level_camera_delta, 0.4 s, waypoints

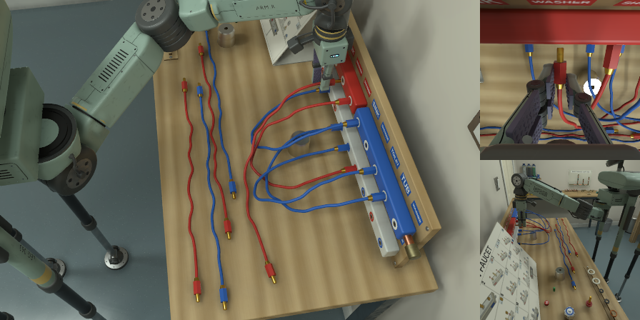R 191 775 679, 7 100 1, 16 0 -99, 13. Base. Camera 935, 0 86 52, 100 0 0

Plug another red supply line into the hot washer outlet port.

R515500502501500499487 B500500500
